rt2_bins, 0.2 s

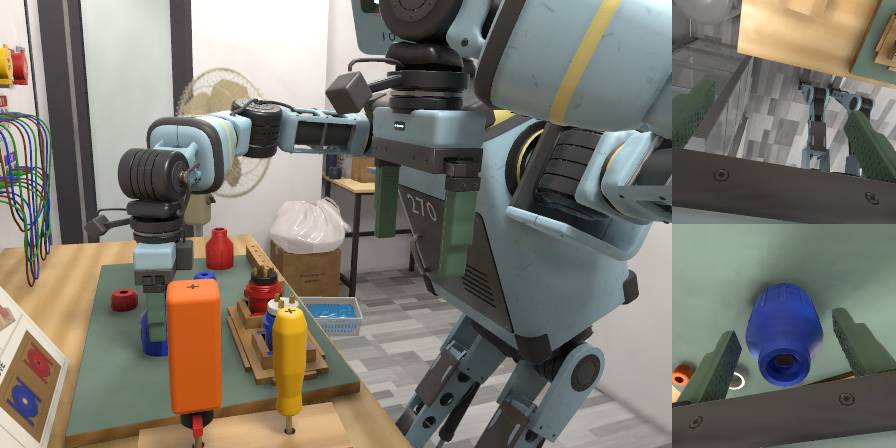R 578 23 64, 0 0 -100, -18 -98 0, 78. L 360 333 256, -1 0 -100, 0 -100 0, 110. Base. Camera 593 705 383, -37 -90 -25, -93 37 5

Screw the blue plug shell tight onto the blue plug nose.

0 128 128 121 128 128 128 74 128 128 128 128 128 128 0 128 128 128
